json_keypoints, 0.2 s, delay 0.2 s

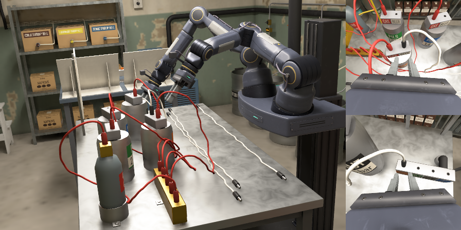R 586 -423 906, 62 11 -77, 26 -96 8, 25. L 543 68 1057, 64 6 -76, -1 -100 -9, 25. Base. Camera 851 1438 1447, -21 -93 -31, -97 25 -7
{"right": {"points": [510.9, -436.6, 998.8, 579.8, -401.6, 904.3, 591.8, -445.3, 907.7]}, "left": {"points": [466.4, 60.1, 1148.7, 543.3, 45.3, 1055.0, 543.6, 90.4, 1059.1]}, "base": [0.0, 0.0, 0.000]}

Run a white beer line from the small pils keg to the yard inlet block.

{"right": {"points": [498.8, -434.6, 1037.5, 547.3, -409.5, 928.2, 566.7, -449.5, 937.0]}, "left": {"points": [428.2, 71.4, 1181.3, 483.6, 61.7, 1072.8, 493.6, 104.6, 1083.6]}, "base": [-0.1, 0.0, 0.000]}
